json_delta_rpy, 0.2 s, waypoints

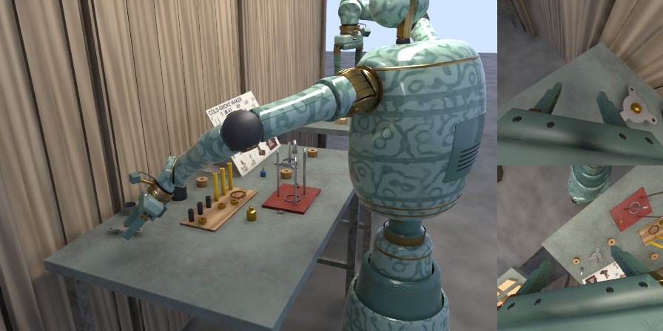R 372 -176 417, 0 0 -100, 0 100 0, 110. L 422 714 90, 31 64 -71, 89 -46 -2, 67. Base. Camera -586 1125 654, 71 -60 -36, -66 -75 -4

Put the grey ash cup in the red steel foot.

{"right": {"position": {"x": 0.1, "y": -0.1, "z": -0.1}}, "left": {"position": {"x": 0.1, "y": 0.0, "z": 0.0}}, "base": {"forward": -0.6, "left": 0.6, "turn_left": -0.2}}
